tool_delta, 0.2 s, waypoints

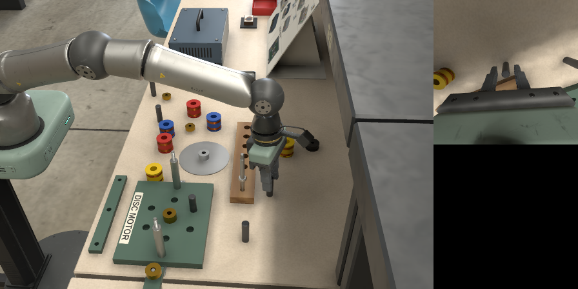R 94 733 754, 8 100 -4, -43 0 -90, 34. Camera 782, -3 64 77, 100 4 0

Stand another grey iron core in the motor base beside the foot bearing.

R500499504500500500500
